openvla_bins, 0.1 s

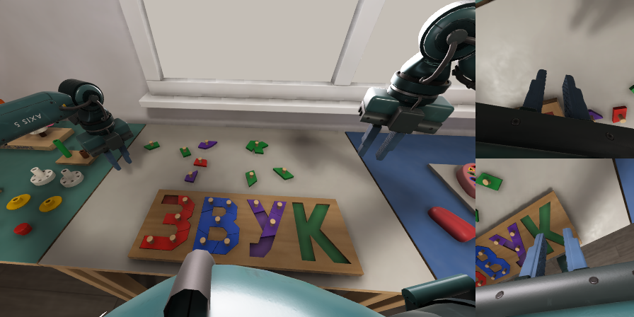R 282 -15 382, 0 72 69, 93 24 -26, 24. L -347 12 547, -1 73 68, 57 -56 60, 24. Base. Camera 489, 0 -73 -69

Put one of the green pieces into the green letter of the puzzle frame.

128 128 128 128 128 128 55 128 128 128 128 128 128 55 129 127 125
